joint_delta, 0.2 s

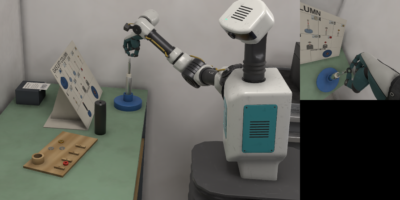R joints 48 64 73 34 -91 26, 449 -711 1046, 0 0 -100, 64 -77 0, 8, tips 18 31 106, 18 62 107, 6 45 62, -10 43 56, -22 42 51. Torso joints 271. Base. Camera 282 1217 1692, 3 -91 -41, -100 -6 5

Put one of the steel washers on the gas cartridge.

R467507512515516521492t500504497i501494497m500500500r500499501l501500500 B500500500
